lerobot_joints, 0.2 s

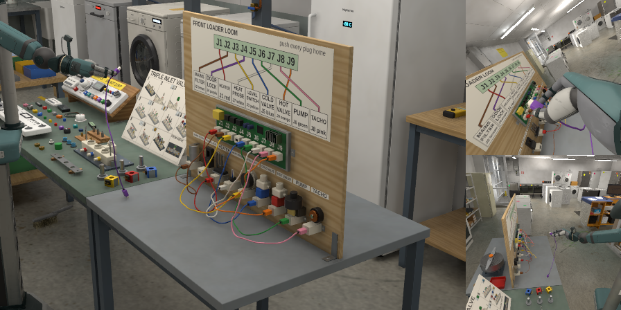R joints -63 -1 117 -13 80, 299 549 470, -19 94 -28, 98 19 -1, 4, tips 15 34 124, 16 62 125, 7 45 63. Torso joints 668. Base. Camera 2690 438 995, -92 20 -33, 22 98 -1
{"j1.pos": -63.0, "j2.pos": -0.5, "j3.pos": 117.1, "j4.pos": -13.3, "j5.pos": 80.5, "grip.pos": 4, "thumb_x.pos": 15.4, "thumb_y.pos": 33.8, "thumb_z.pos": 124.3, "index_x.pos": 15.7, "index_y.pos": 61.6, "index_z.pos": 125.3, "middle_x.pos": 6.6, "middle_y.pos": 44.6, "middle_z.pos": 63.0, "t1.pos": 668.4, "forward.pos": 0.0, "left.pos": 0.0, "turn_left.pos": 0.0}

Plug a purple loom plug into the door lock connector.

{"j1.pos": -60.9, "j2.pos": 0.7, "j3.pos": 120.5, "j4.pos": -14.6, "j5.pos": 75.2, "grip.pos": 0, "thumb_x.pos": 17.4, "thumb_y.pos": 48.7, "thumb_z.pos": 119.4, "index_x.pos": 17.9, "index_y.pos": 46.4, "index_z.pos": 120.3, "middle_x.pos": 6.5, "middle_y.pos": 44.7, "middle_z.pos": 63.0, "t1.pos": 668.4, "forward.pos": -0.1, "left.pos": 0.0, "turn_left.pos": 0.0}
